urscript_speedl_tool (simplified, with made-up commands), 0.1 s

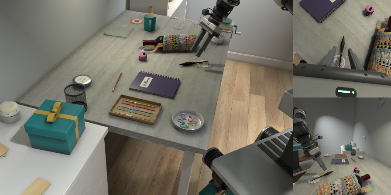R 276 651 1300, -42 90 -14, -31 0 95, 48. Camera 728, 2 59 81, 100 -4 0

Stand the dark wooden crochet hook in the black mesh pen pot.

speedl(in_tool([0.005, 0.000, 0.060, 0.00, 0.00, 0.00]), a=5)
rq_move(172)
